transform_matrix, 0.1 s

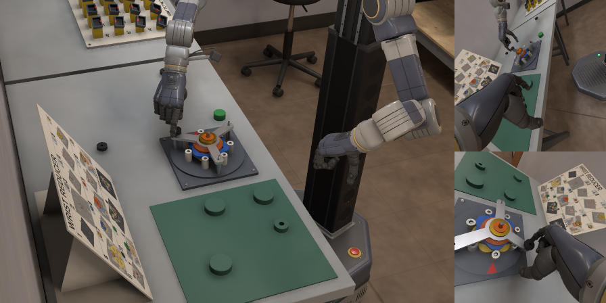R 513 -76 79, 0 0 -100, 76 65 0, 43, tips 15 9 124, 15 90 125, 6 44 74, -10 40 66, -21 39 60. L 375 357 132, 0 0 -100, -26 97 0, 50, tips 15 -2 125, 15 -90 125, 6 -44 74, -10 -41 66, -21 -39 60. Base. Camera 1350 1069 1125, -52 -58 -63, -77 64 4
right matrix: -0.650 0.760 0.002 0.513 0.760 0.650 0.004 -0.076 0.002 0.004 -1.000 0.079; gripper: 0.043; thumb: 0.015 0.009 0.124; index: 0.015 0.090 0.125; middle: 0.006 0.044 0.074; ring: -0.010 0.040 0.066; little: -0.021 0.039 0.060
left matrix: -0.965 -0.261 0.003 0.375 -0.261 0.965 -0.003 0.357 -0.003 -0.003 -1.000 0.132; gripper: 0.050; thumb: 0.015 -0.002 0.125; index: 0.015 -0.090 0.125; middle: 0.006 -0.044 0.074; ring: -0.010 -0.041 0.066; little: -0.021 -0.039 0.060
base: 0.000 0.000 0.000

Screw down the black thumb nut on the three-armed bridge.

right matrix: -0.648 0.762 -0.002 0.511 0.762 0.648 0.001 -0.093 0.002 -0.001 -1.000 0.078; gripper: 0.040; index: 0.015 0.084 0.126
left middle: 0.007 -0.044 0.074; little: -0.022 -0.039 0.059
